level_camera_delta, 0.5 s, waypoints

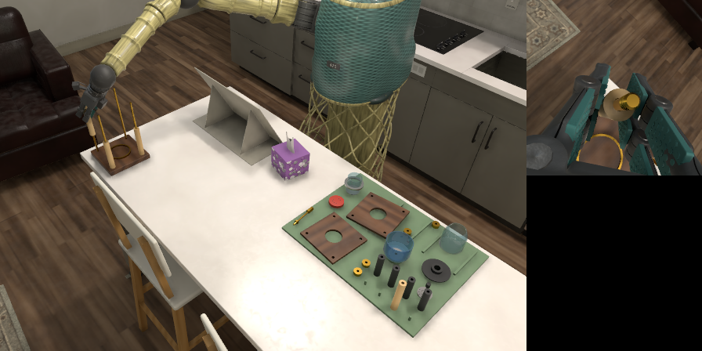R -690 1036 1487, -54 82 19, 34 0 94, 21. Base. Camera 1250, 0 67 74, 100 -1 0

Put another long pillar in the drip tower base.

R500584500500500500479 B500500500
